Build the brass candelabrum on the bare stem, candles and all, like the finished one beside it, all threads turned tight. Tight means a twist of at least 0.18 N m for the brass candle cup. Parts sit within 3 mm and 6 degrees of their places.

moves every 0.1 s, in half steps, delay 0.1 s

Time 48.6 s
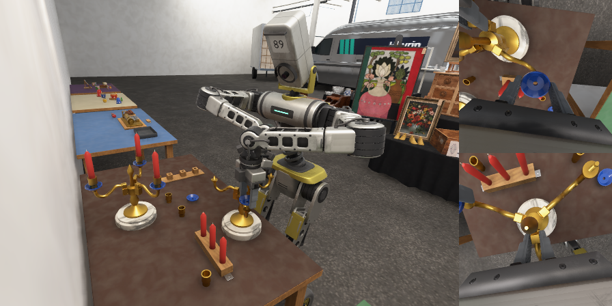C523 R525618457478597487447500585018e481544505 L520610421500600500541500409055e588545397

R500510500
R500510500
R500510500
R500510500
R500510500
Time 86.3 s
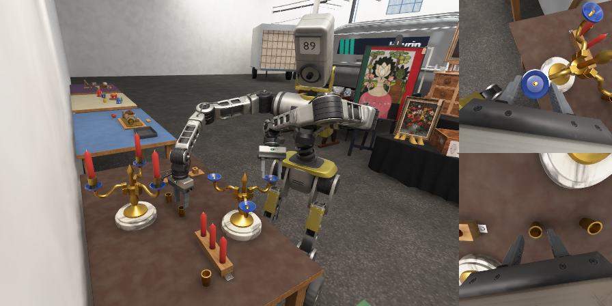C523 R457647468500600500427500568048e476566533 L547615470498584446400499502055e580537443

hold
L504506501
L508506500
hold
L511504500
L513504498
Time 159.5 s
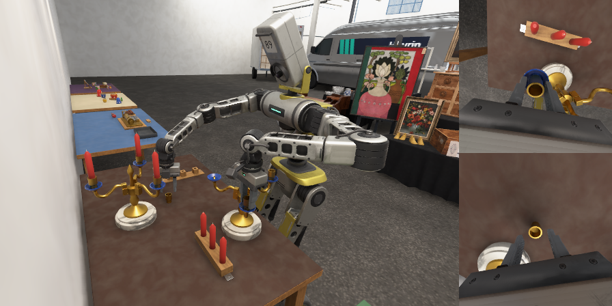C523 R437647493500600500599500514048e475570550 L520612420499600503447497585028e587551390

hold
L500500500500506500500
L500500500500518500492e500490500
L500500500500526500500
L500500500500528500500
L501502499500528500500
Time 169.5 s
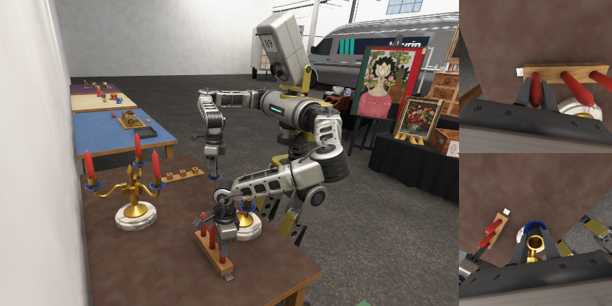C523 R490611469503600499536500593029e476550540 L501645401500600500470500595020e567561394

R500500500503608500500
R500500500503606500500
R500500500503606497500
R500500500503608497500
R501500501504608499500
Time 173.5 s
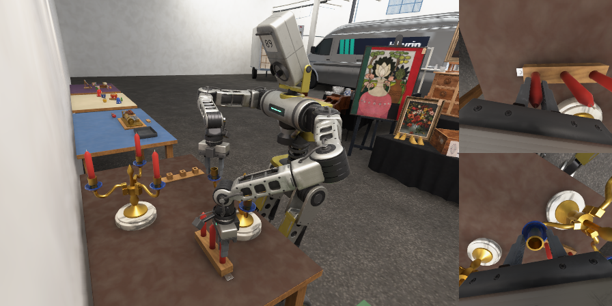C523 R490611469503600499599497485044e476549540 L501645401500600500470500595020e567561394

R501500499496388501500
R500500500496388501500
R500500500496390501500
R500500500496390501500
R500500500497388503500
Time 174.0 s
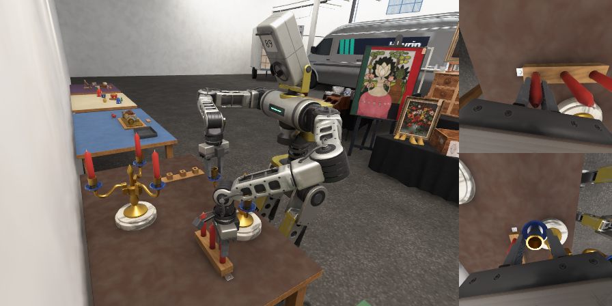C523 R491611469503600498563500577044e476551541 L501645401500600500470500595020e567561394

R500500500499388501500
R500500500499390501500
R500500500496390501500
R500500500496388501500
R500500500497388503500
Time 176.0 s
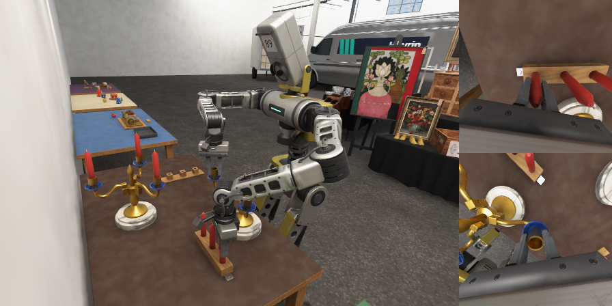C523 R490611469503600499403503523029e476552541 L501645401500600500470500595020e567561394

R501502499504610499500
R501502499503610497500
R501502499503610497500
R503500500504610499500
R503500500504612499500
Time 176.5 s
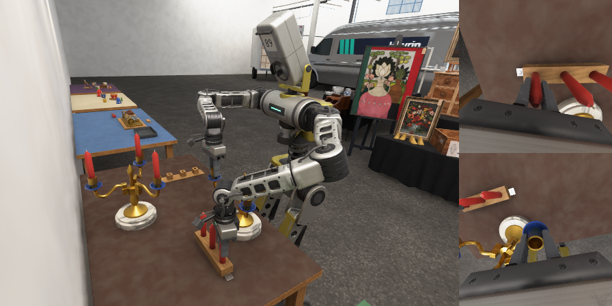C523 R490611469503600499469502595028e476552541 L501645401500600500470500595020e567561394

R503502500504612499500e501488499
R501502499501612499500
R501502499504610499500
R501502499504610499500
R503502500504612499500
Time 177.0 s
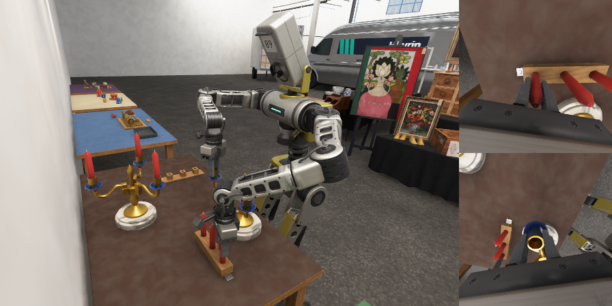C523 R490611469503600499566499575028e476550540 L502645401500600500470500595020e567561394

R503502500503612497500
R503502500503610497500
R503500500504610499500
R503500500504612499500
R501500499503612497500
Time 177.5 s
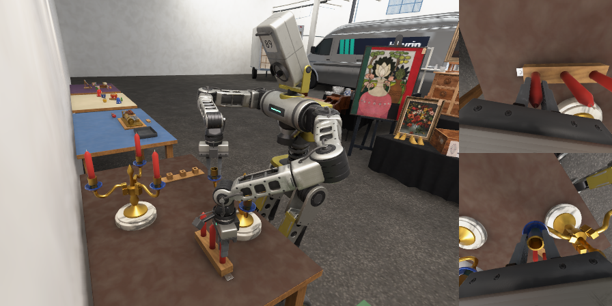C523 R490611469502600499600497492028e476549540 L501645401500600500470500595020e567561394

R501502499503612497500
R501500499503612497500
R501500499503610497500
R501500499503610497500
R501500499503612497500
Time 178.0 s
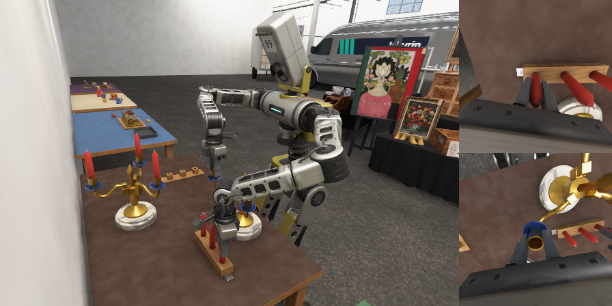C523 R490611469503600499535498406028e477547540 L501645401500600500470500595020e567561394

R503500500501612499500
R503500500501612499500
R501502499503610497500
R501502499503610497500
R501500499503612497500
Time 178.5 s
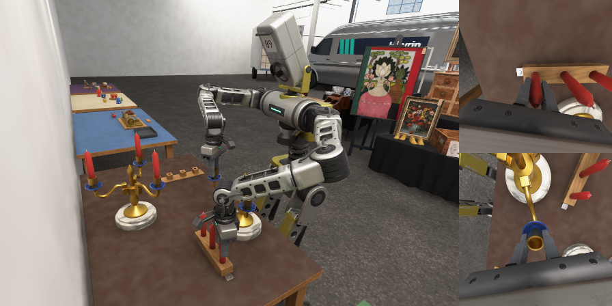C523 R490611469503600499437501422028e477545540 L501645401500600500470500595020e567561394

R501500499501588499500
R501500499501542499500
hold
hold
R501502501499500499515
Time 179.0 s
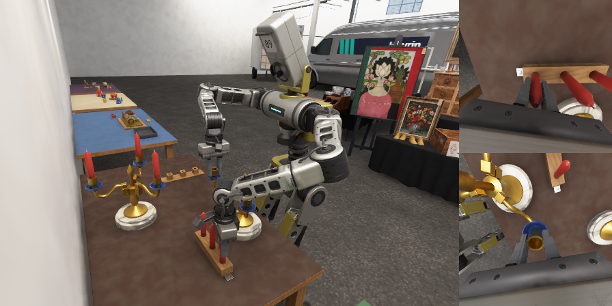C523 R490611469503600499412502453028e477544539 L501645401500600500470500595020e567561394

hold
R500500500
hold
R500500500500492500500
R499500501499454501500
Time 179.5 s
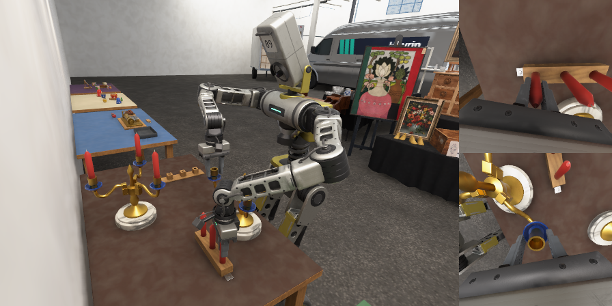C523 R491611469503600499413502451043e477544540 L502645401500600500470500595020e567561394

R499500501497412503500
R500500500497394503500
R500500500497390503500
R499500499496388501500
R500500500497388500500
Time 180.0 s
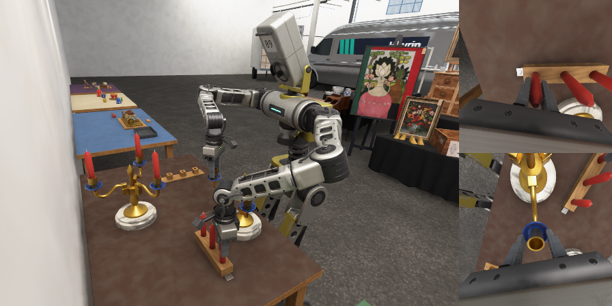C523 R491611469503600498487499401043e477547540 L502645401500600500470500595020e567561394

R500500500499390501500
R500500500497390503500e500500500
R500500500496388501500
R500500500496388501500
R500500500496388501500
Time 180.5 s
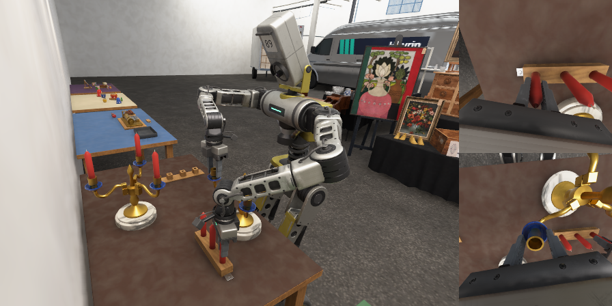C523 R491611469503600499579497438043e476548540 L501645401500600500470500595020e567561394

R500500500496390501500
R500500500499390501500
R500500500499388501500
R500500500496388501500
R500500500496390501500
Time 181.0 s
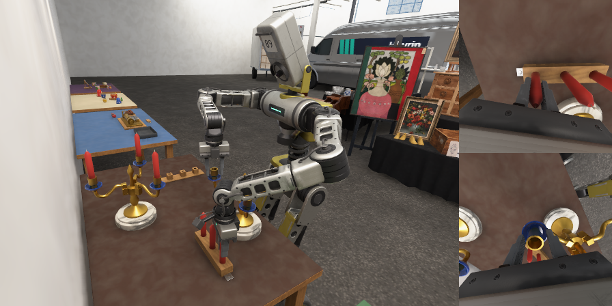C523 R491611469503600499593498536043e476550540 L501645401500600500470500595020e567561394

R500500500496390501500
R500500500497388503500
R500500500497388503500
R501500499497390500500
R500500500497390500500
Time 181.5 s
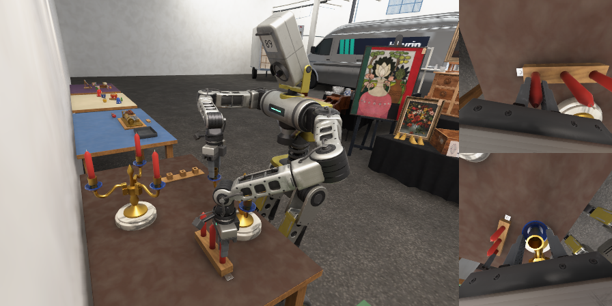C523 R491611469503600498517501599043e476551541 L501645401499600500470500595020e567561394

R500500500497388503500
R500500500497388503500
R500500500499388501500
R500500500497390500500
R500500500496390501500
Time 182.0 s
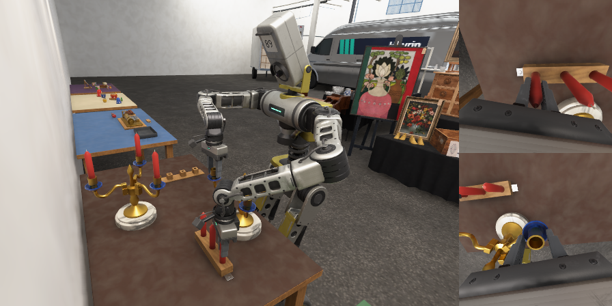C523 R491611469503600499424503565043e476552540 L501645401500600500470500595020e567561394

R500500500496388501500
R500500500497396503500
R500500500499436501500
R500500500500476500500
hold
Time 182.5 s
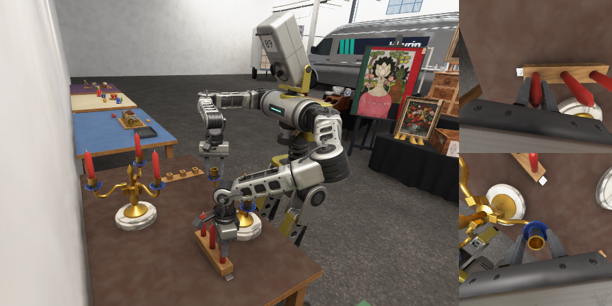C523 R491611469503600498400503500043e476553541 L501645401500600500470500595020e567561394

R500500500500500500479
hold
hold
hold
hold
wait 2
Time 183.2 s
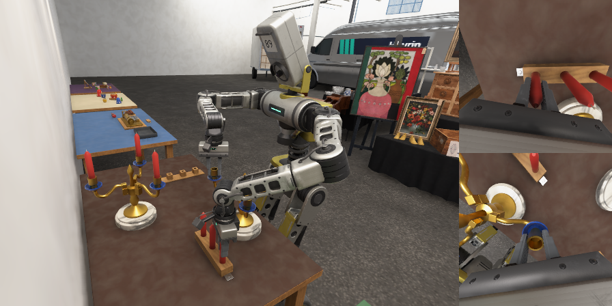C523 R490611469503600499400503500028e476553541 L501645401500600500470500595020e567561394

hold
R503500500500508500492
R503500500501546499500e500492503
R501502499503586497500
R501502499503606497500
R501502499503612497500
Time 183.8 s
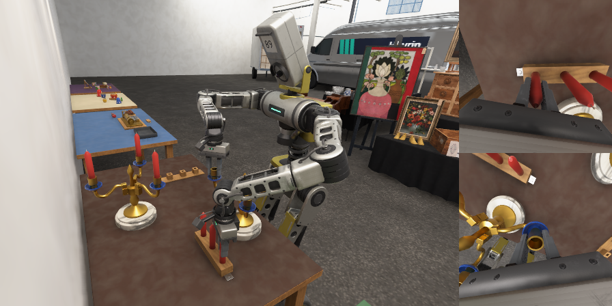C523 R490611469503600498414503551028e476552541 L501645401500600500470500595020e567561394

R503500500504612499500
R503500500504612499500
R503502500503610497500
R501502499503610497500
R501502499503612497500
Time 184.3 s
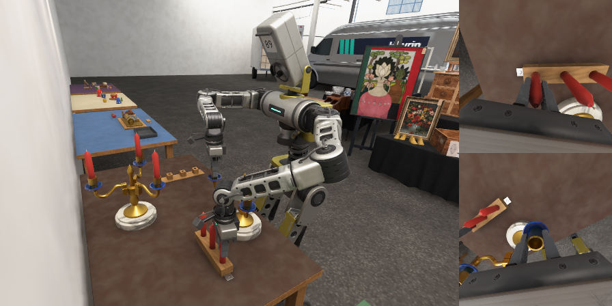C523 R490611469503600499489502599028e476551541 L501645401500600500470500595020e567561394

R503502500503612497500
R503500500504610499500
R503500500504610499500
R501502499503612497500
R501502499501612499500
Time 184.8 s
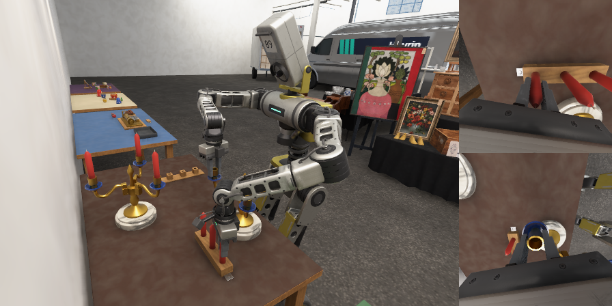C523 R490611469503600499586498551028e476550540 L501645401500600500470500595020e567561394

R501500499503612497500
R501500499503610497500
R501500499503610497500e501486499
R501500499503612497500
R501500499504612499500
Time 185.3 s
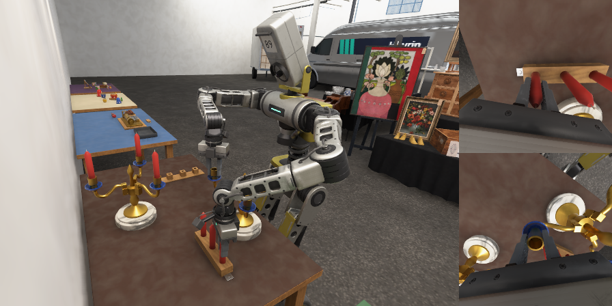C523 R490611469503600499588497453028e476548540 L501645401500600500470500595020e567561394

R501500499503612497500
R501502499501612499500
R501500499501610499500
R501502499503610497500
R501502499503612497500
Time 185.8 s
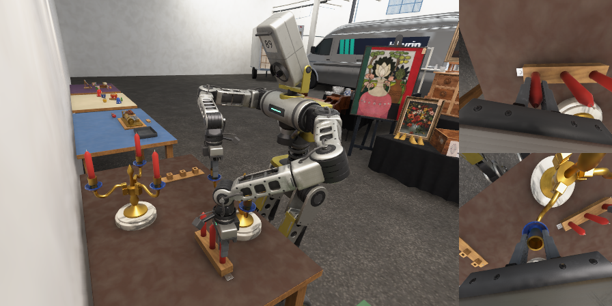C523 R490611469503600499515498401028e477547540 L501645401500600500470500595020e567561394

R501500499504612499500
R501500499504610499500
R500502500501612499500
R501502501501604499500
R501502501501566499500
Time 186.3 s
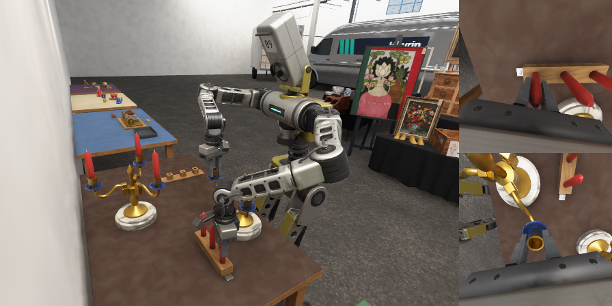C523 R490612469503600498417501444028e477544540 L501645401500600500470500595020e567561394

hold
hold
hold
R501500499500500500515
hold
hold
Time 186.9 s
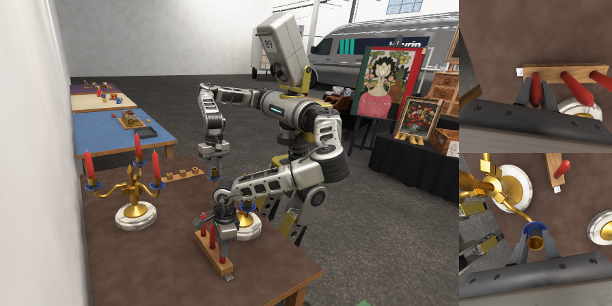C523 R491612469503600498412502453043e477544540 L501645401500600500470500595020e567561394

hold
R499500501500476500500
R499500501499436501500
R500500500499406501500
R500500500499398501500
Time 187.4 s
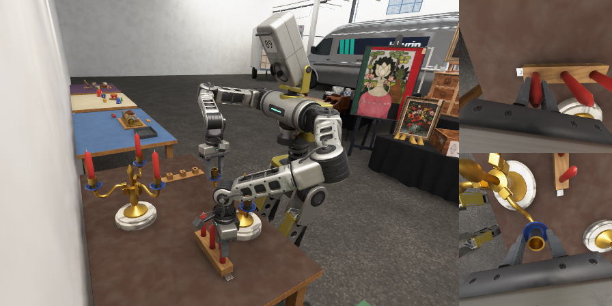C523 R491612469503600499430501428043e477545540 L501645401500600500470500595020e567561394

R500502500496396501500
R500500500496396501500
R500500500496396501500
R500500500499396501500
R500500500499396501500
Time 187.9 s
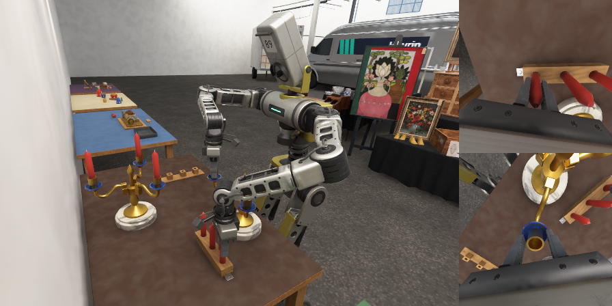C523 R491612469503600498520498402043e477547540 L501645401500600500470500595020e567561394

R500500500496396501500
R500500500496396501500
R500500500496398501500
R500500500499398501500
R500500500499396501500
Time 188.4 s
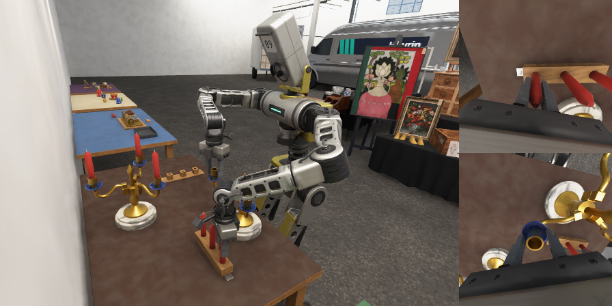C523 R491612469503600498592497460043e476549540 L501645401500600500470500595020e567561394

R500500500496396501500
R500500500496396501500
R500500500496396501500
R500500500499396501500
R500500500499396501500
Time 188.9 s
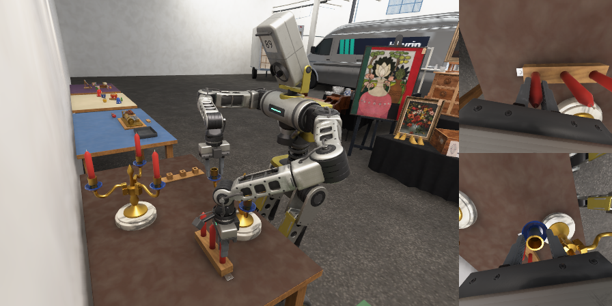C523 R491612469503600498590498544043e476551541 L501645401500600500470500595020e567561394

R500500500496396501500
R500500500496396501500e500496500
R500500500499398501500
R500500500499398501500
R500500500496396501500
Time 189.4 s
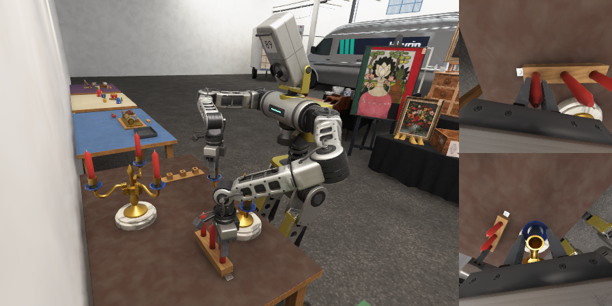C523 R491612469503600499505501600043e476551540 L502645401500600500470500595020e568561394

R500500500497418500500
R500500500500460500500
hold
hold
R500500500500500500479
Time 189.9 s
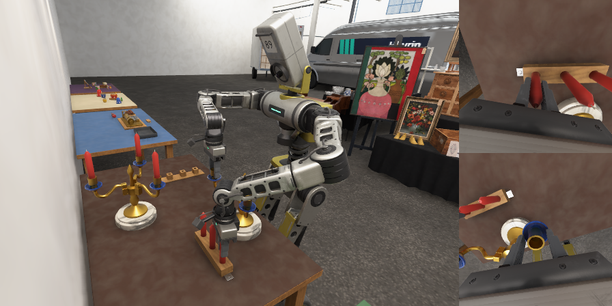C523 R491612469503600499459502591043e476552540 L501645401500600500470500595020e568561394

hold
hold
hold
R501500499500524500500
R501500499500566500492
